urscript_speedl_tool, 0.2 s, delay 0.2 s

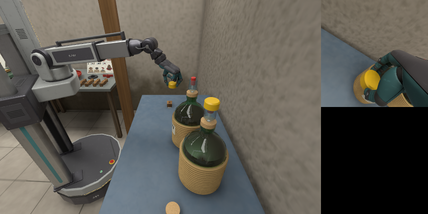R 57 321 741, 0 100 0, 97 0 -23, 39, tips 15 20 122, 24 75 123, 6 73 123, -8 28 65, -17 31 56. Base. Camera 623, -2 54 84, 100 3 0

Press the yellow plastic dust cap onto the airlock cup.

speedl(in_tool([-0.100, 0.096, -0.196, 0.00, 0.00, 0.08]), a=5)
rq_move(188)
set_thumb([0.000, 0.000, 0.000])
set_index([0.000, 0.000, 0.000])
set_middle([0.000, 0.000, 0.000])
set_ring([0.000, 0.000, 0.000])
set_little([0.000, 0.000, 0.000])
set_base([0.000, 0.000, 0.00])
